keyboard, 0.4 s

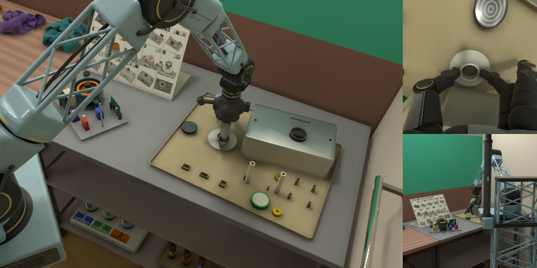R 160 936 910, 0 100 0, 12 0 99, 42, tips 0 -34 176, 30 109 170, 0 31 178, -30 108 170. Base. Camera 1823, 7 72 69, 100 -9 0

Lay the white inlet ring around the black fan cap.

> a4 r46 w1 x15 index 0 -5 3 ring 0 -4 3
